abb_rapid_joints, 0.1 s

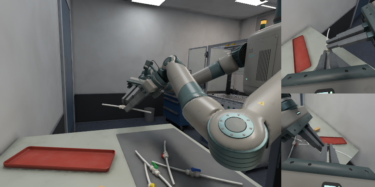R joints 54 26 -54 98 -105 45 -27, 697 64 170, 34 85 -41, 94 -30 16, 8. L joints 51 27 -53 120 -154 93 47, 680 85 139, 69 -16 -70, -27 -96 -5, 12. Torso joints 708. Base. Camera 559 736 308, 11 -98 -15, -99 -11 3
T_ROB_R: MoveAbsJ [53.8,26.3,-54.0,98.0,-105.4,45.3,-26.7], vmax, fine, tool0;
T_ROB_R: g_MoveTo 8.3;
T_ROB_L: MoveAbsJ [51.5,26.9,-53.2,119.7,-153.7,92.6,46.8], vmax, fine, tool0;
T_ROB_L: g_MoveTo 12.5;
Set_torso [708.3];
Set_base [0.0,0.0,0.0];

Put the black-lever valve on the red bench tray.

T_ROB_R: MoveAbsJ [53.7,28.7,-53.1,100.5,-104.2,46.0,-26.3], vmax, fine, tool0;
T_ROB_R: g_MoveTo 9.1;
T_ROB_L: g_MoveTo 0.0;
